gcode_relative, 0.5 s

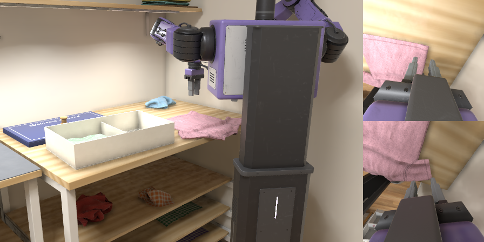R 485 -44 117, -1 0 -100, 93 -36 0, 37. L 623 129 116, 0 1 -100, 61 -79 -1, 31. Base. Camera -1089 424 455, 95 -13 -27, -13 -99 1

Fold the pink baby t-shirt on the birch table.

T1 G91 G1 X0.4 Y0.0 Z-41.3
T2 G91 G1 X0.6 Y0.1 Z-41.9
